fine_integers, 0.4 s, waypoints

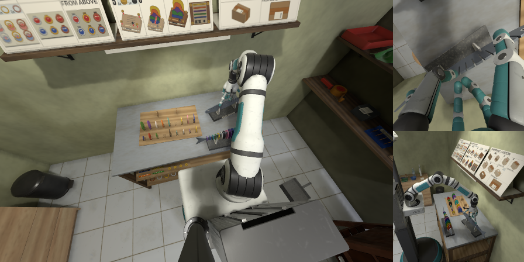R 655 -242 167, -4 -1 -100, 97 25 -4, 13, tips 0 -15 147, 97 -32 141, 8 11 146, -9 11 146, -102 -33 139. Base. Head -14 59. Camera 9 169 897, 50 -12 -86, -24 -97 0
65508,-24191,16688,-19142,-24589,501,1264,0,-1479,14671,9693,-3175,14099,847,1090,14612,-918,1104,14622,-10188,-3324,13857,0,0,0,-2432,10325

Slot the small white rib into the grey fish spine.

60743,-9518,17758,-13210,-28310,356,1258,0,-1544,14639,11206,-3625,12932,845,1112,14621,-866,1132,14627,-11283,-3679,12901,-6,17,0,-2430,10316
